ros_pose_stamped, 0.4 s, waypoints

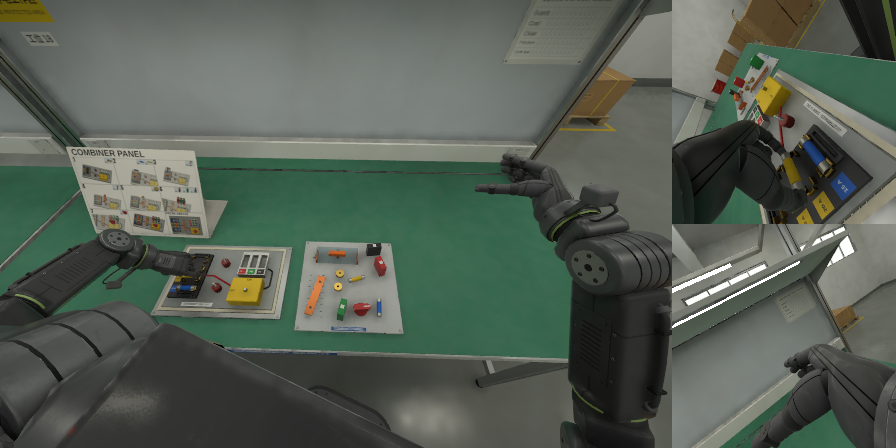R 539 -107 1282, 42 87 -26, 91 -41 9, 81, tips 13 -10 103, 18 89 104, 3 90 105, -11 90 102, -24 88 86. L 275 562 905, 20 17 -97, -32 94 10, 32, tips 13 -8 105, 13 -66 105, 5 -38 53, -9 -35 47, -18 -35 43. Base. Camera 124 30 1548, 59 23 -77, 37 -93 0
right_pose: {position: {x: 0.5387, y: -0.1073, z: 1.2817}, orientation: {x: -0.650, y: -0.453, z: -0.532, w: 0.298}}
right_gripper: {position: 0.0806}
right_thumb: {thumb_x: 0.0125, thumb_y: -0.0103, thumb_z: 0.1033}
right_index: {index_x: 0.0178, index_y: 0.0890, index_z: 0.1043}
right_middle: {middle_x: 0.0033, middle_y: 0.0896, middle_z: 0.1053}
right_ring: {ring_x: -0.0105, ring_y: 0.0899, ring_z: 0.1022}
right_little: {little_x: -0.0236, little_y: 0.0878, little_z: 0.0858}
left_pose: {position: {x: 0.2754, y: 0.5616, z: 0.9052}, orientation: {x: -0.157, y: 0.979, z: 0.067, w: 0.112}}
left_gripper: {position: 0.0316}
left_thumb: {thumb_x: 0.0127, thumb_y: -0.0078, thumb_z: 0.1046}
left_index: {index_x: 0.0127, index_y: -0.0664, index_z: 0.1050}
left_middle: {middle_x: 0.0054, middle_y: -0.0376, middle_z: 0.0531}
left_ring: {ring_x: -0.0088, ring_y: -0.0355, ring_z: 0.0474}
left_little: {little_x: -0.0182, little_y: -0.0346, little_z: 0.0433}
base: {forward: 0.0000, left: 0.0000, turn_left: 0.000}

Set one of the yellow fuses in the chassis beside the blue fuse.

right_pose: {position: {x: 0.5387, y: -0.1072, z: 1.2817}, orientation: {x: -0.650, y: -0.453, z: -0.533, w: 0.298}}
left_pose: {position: {x: 0.2757, y: 0.5595, z: 0.8981}, orientation: {x: -0.156, y: 0.980, z: 0.058, w: 0.111}}
left_gripper: {position: 0.0165}
left_thumb: {thumb_x: 0.0128, thumb_y: -0.0212, thumb_z: 0.1037}
left_index: {index_x: 0.0137, index_y: -0.0544, index_z: 0.1035}
left_middle: {middle_x: 0.0054, middle_y: -0.0371, middle_z: 0.0537}
left_ring: {ring_x: -0.0085, ring_y: -0.0352, ring_z: 0.0475}
left_little: {little_x: -0.0178, little_y: -0.0347, little_z: 0.0434}
base: {forward: -0.0001, left: -0.0001, turn_left: 0.000}
